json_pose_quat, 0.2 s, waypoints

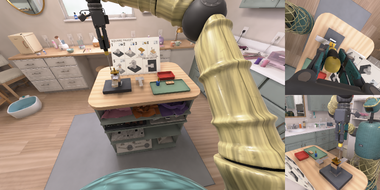R 766 161 308, 0 0 -100, 95 31 0, 31. Base. Camera 132 -34 463, 76 -2 -65, -4 -100 -2
{"arm": {"position": [0.766, 0.161, 0.308], "rotation": [0.002, -0.589, -0.808, -0.001], "gripper": 0.031}, "base": [0.000, 0.000, 0.000]}

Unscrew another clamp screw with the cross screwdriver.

{"arm": {"position": [0.768, 0.161, 0.309], "rotation": [-0.001, -0.761, -0.648, 0.001], "gripper": 0.000}}
